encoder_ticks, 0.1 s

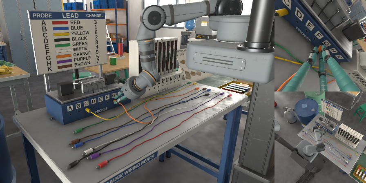R joints 44 -96 90 98 68 -67 116, 587 115 59, 80 -2 -60, 60 -2 80, 18. Torso joints 978. Base. Camera -256 768 480, 69 -65 -33, -69 -73 0
2552,953,3067,3159,2821,1282,3363,18,978,0,0,2048

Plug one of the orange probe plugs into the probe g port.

2547,977,3072,3139,2811,1286,3347,0,978,0,0,2048
